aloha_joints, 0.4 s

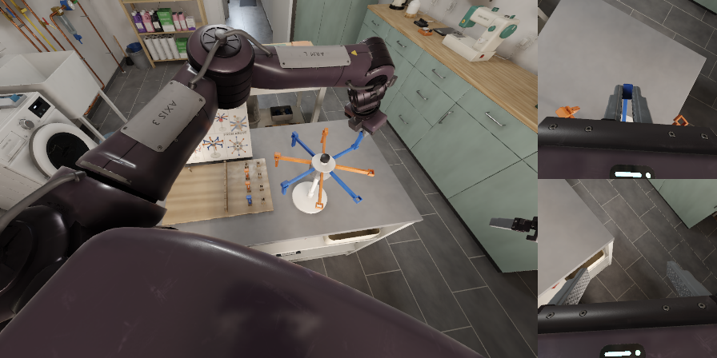R joints 27 119 -32 129 -52 -9 123, 430 -466 1224, 51 -23 -83, -12 -97 20, 110. L joints 101 0 -107 58 -54 5 118, 667 -102 1188, 41 -29 -86, -59 -81 0, 13. Torso joints 913. Base. Head 22 57. Camera 120 23 1610, 50 20 -84, 37 -93 0
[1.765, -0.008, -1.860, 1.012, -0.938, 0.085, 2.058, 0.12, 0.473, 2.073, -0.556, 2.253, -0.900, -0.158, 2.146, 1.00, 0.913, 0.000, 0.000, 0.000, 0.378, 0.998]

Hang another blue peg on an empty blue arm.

[1.745, -0.017, -1.869, 0.994, -0.929, 0.084, 2.049, 0.00, 0.467, 2.068, -0.549, 2.248, -0.904, -0.159, 2.144, 1.00, 0.913, 0.000, 0.000, 0.000, 0.381, 0.999]
